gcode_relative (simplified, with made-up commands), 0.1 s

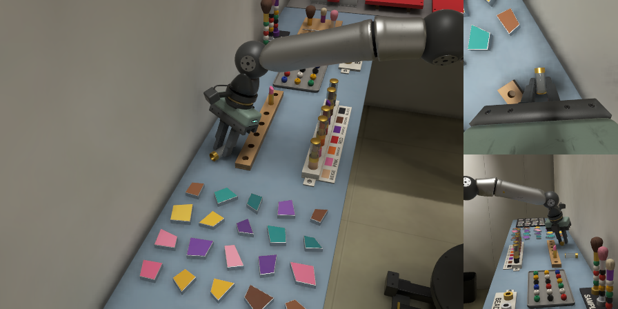R 803 235 20, 26 24 -93, 87 -47 12, 20. Base. Camera 500 1000 689, 26 -72 -64, -95 -32 -3

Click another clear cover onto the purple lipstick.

G91 G1 X-2.6 Y-0.7 Z12.4 A-0.2 B-0.8 C0.5 S0.2
